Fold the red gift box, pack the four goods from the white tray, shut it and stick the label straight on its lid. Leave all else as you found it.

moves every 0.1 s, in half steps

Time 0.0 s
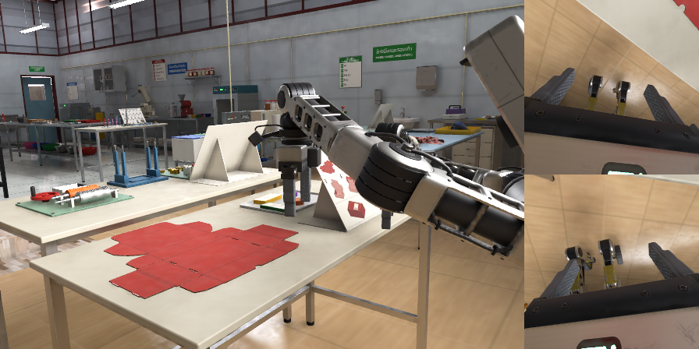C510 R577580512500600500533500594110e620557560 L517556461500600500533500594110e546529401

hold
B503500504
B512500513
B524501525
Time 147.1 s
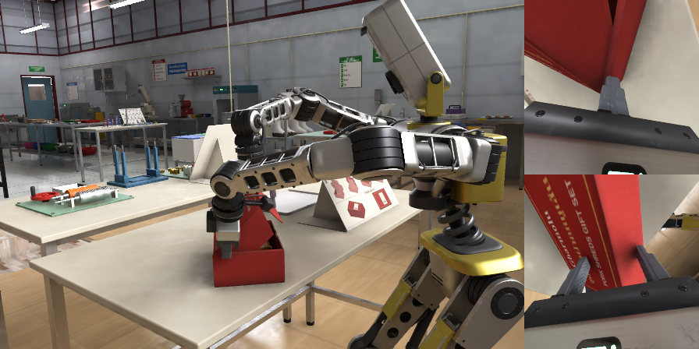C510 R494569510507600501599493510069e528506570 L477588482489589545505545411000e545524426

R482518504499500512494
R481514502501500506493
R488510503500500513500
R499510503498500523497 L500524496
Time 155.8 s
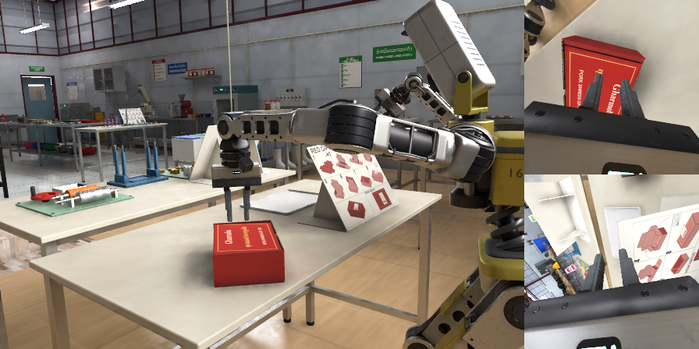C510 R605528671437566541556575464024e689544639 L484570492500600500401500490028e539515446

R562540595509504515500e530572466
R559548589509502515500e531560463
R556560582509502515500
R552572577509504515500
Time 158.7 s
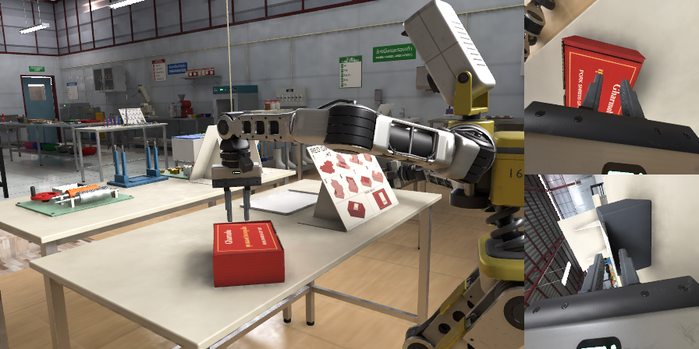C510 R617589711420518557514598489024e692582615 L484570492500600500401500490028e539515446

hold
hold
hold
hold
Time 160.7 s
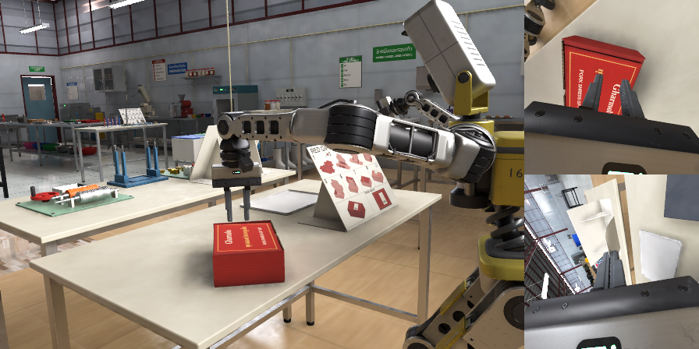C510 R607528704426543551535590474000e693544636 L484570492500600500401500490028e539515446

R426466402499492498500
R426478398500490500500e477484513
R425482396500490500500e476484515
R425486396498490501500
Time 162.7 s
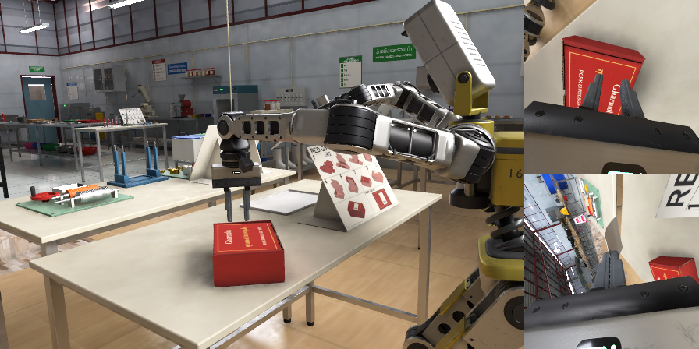C510 R524527588412544519543590488000e620502632 L484570492500600500401500490028e539515446

R437528393501486502500
R440534391501484502500
R442540390501482502500e427516433
R445544391500482500500e433520432
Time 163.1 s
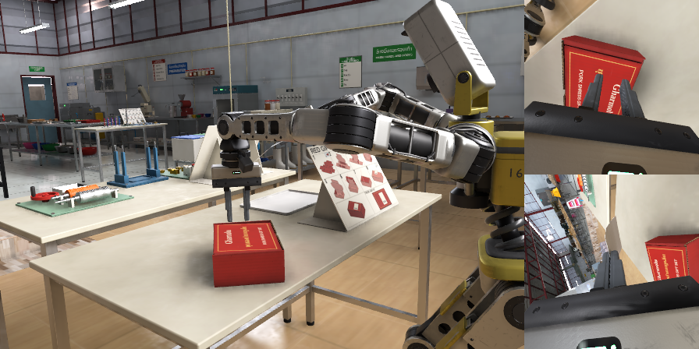C510 R510534564411544509543590493000e601503618 L484570492500600500401500490028e539515446

R448550394500482500500e437530432
R451556395499480503500e444538431
R452562397499480503500
R453566400501482502500
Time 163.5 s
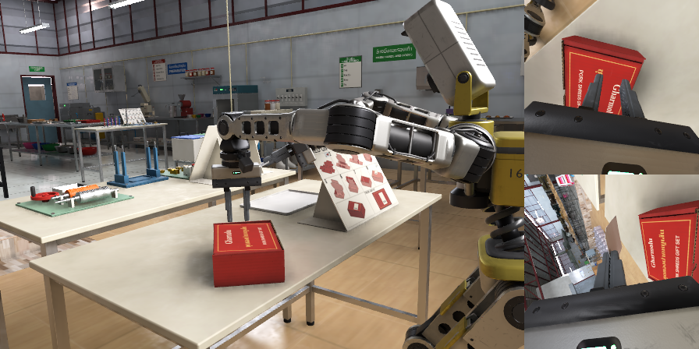C510 R499547541410543496543590499000e588511602 L484570492500600500401500490028e539515446

R457570408501482502500
R464570422501484502500
R472568440500488500500
R483554464
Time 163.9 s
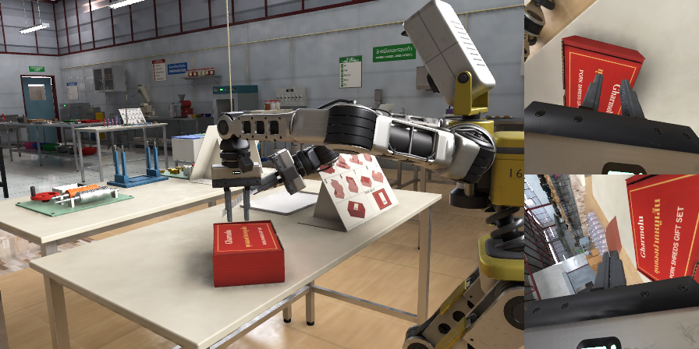C510 R490562523411543487543590504000e581523588 L484570492500600500401500490028e539515446

R491536486501496502500
R496518500501498502500
hold
hold
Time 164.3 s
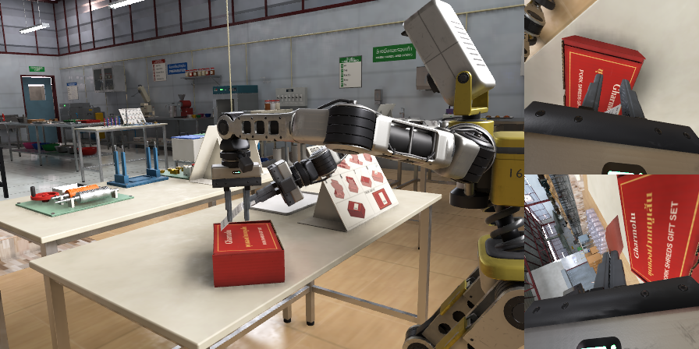C510 R489567521411542485542591505000e580527586 L484570492500600500401500490028e539515446

hold
hold
hold
R499498503
hold
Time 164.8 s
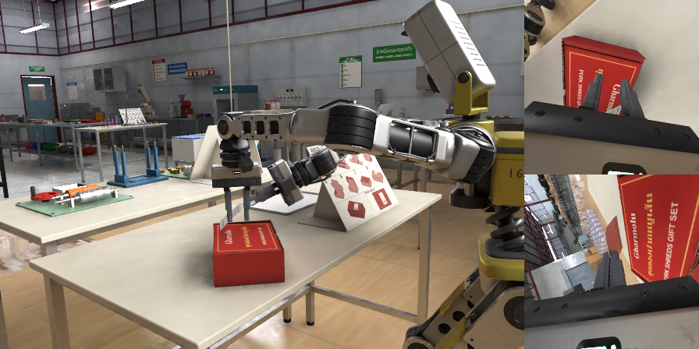C510 R489567521411542485542591505000e580527586 L484570492500600500401500490028e539515446

hold
hold
R500510500 L499500503
R503520501 L499500507
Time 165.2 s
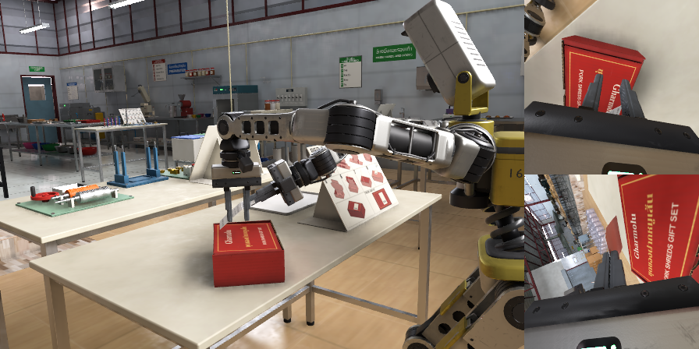C510 R489567521411542485542591505000e580527586 L484570492500600500401500490028e539515446

R504528500 L496502520
R505530502 L496504533
R510532502 L494508549
R512530503e500512504 L493510561
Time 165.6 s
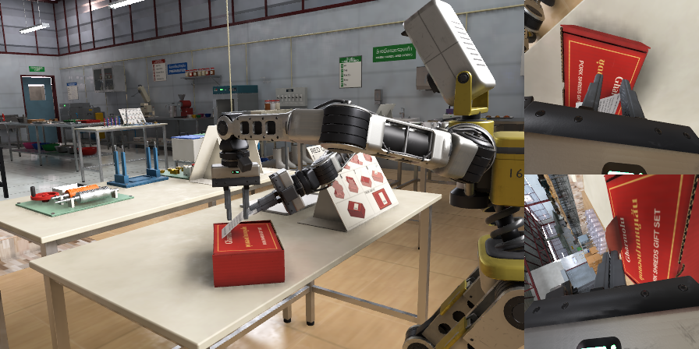C510 R491573522411542485542591505000e580531587 L483571499500600500401500490028e537515452

R516532501e499512503 L492518568
R514532502 L491524570
R512532501 L493530565
R509532500 L495534555
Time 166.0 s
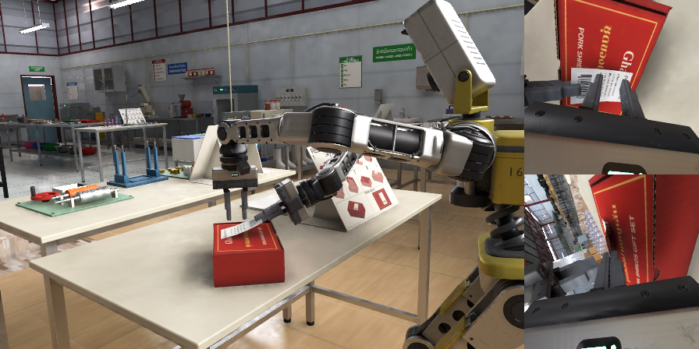C510 R494581522411542485542591505000e580535588 L481576514500600500401500490028e534517465

R506526499 L494538540
R504522500 L495540527
R502514499 L497536512
L500532504
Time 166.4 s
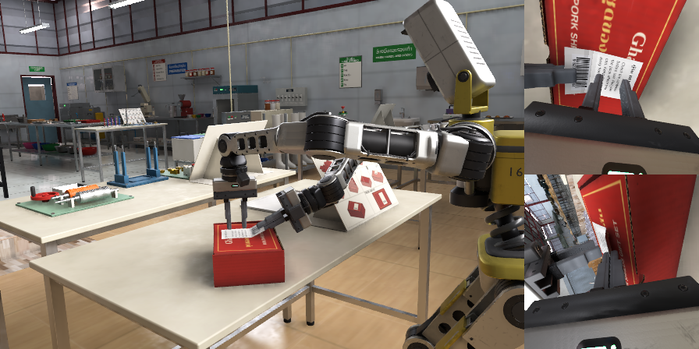C510 R494585522411542485542591505000e580538588 L481585520500600500401500490028e532522471

L502526499
R500498500500500500514 L502520499
R497492499 L499514498
R493488499
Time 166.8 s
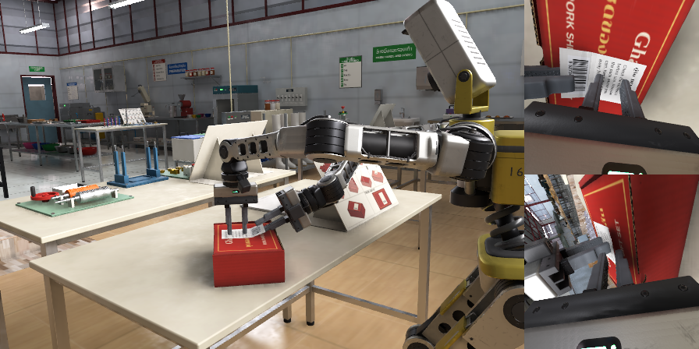C510 R494584522410542485542591504014e580538587 L481588521499600500401500490028e532523471

L499512498
R500498500
R505496502
R512492503
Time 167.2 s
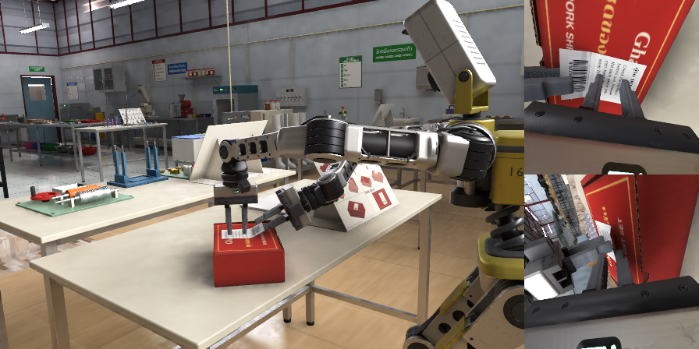C510 R495583522411542485542591505014e580537588 L481588521499600500401499490028e532523471

R520490506
R529488504 L499510498
R536482507 L499500498
R541478516500500500508 L502486499
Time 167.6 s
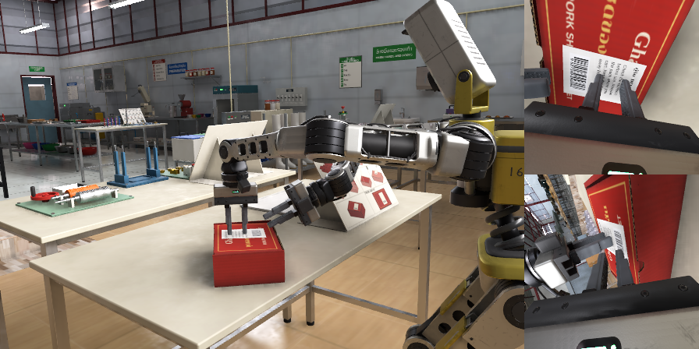C510 R501580523411542485542591505014e581534592 L481588521500600500401500490028e532523471

R524472557e517464556 L516474501
R507464600500500500508 L531470505e510472478
R497462621 L542484505
R496464614 L544500504
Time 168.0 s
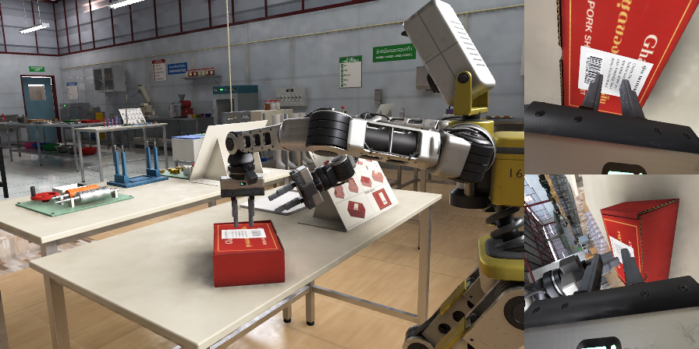C510 R505573541410542485542591505030e588526609 L487583521500600500401500490028e533518467

R499480569 L528518502
L507526501
L500528500
L500522500
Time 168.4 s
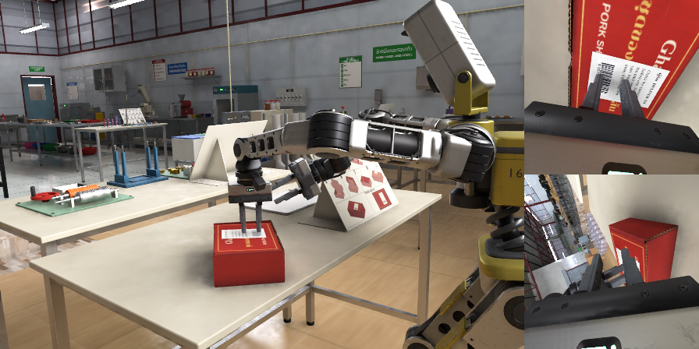C510 R505570550411542485542591505030e592524615 L490588521500600500401500490028e533520465

R500500500 L500512500
R499500503500500500505 L502506499500500500500
R493496512 L502490495
R489490523500500500509 L503470488499500498509
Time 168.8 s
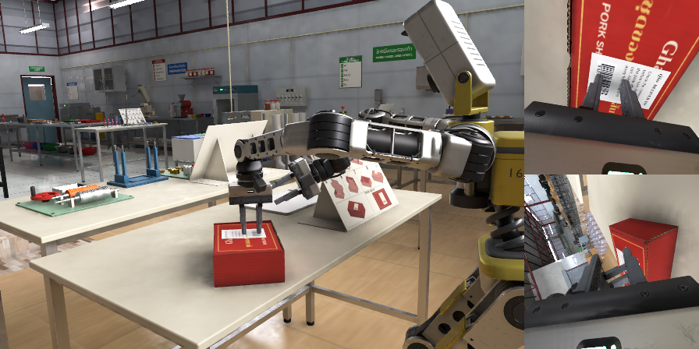C510 R504570551411542485542591505035e592524616 L490587521500600500401500490028e533520464

R487484533 L507446468
R483480539500500500508 L511436448500500500517
R482480537 L513438434
R484484536500500500506 L515446429500500500510
